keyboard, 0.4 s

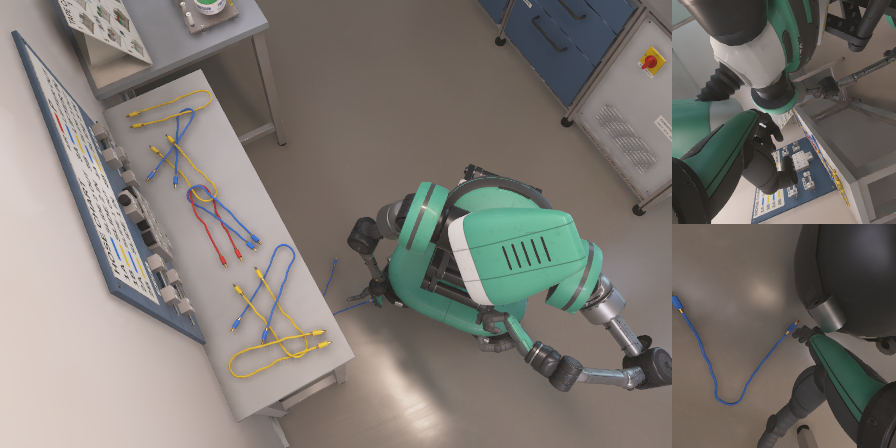R 47 2099 482, -70 65 -29, 63 76 18, 96, tips 15 -36 106, 21 129 107, 4 131 108, -12 131 104, -30 124 85. L 311 1298 222, -95 30 3, -3 0 -100, 14, tips 18 -26 106, 17 -68 108, 6 -43 74, -10 -40 66, -21 -39 60. Base. Camera 2209, -2 93 36, 100 2 0

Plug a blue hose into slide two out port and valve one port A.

R> d2 f22 w7 L> x1
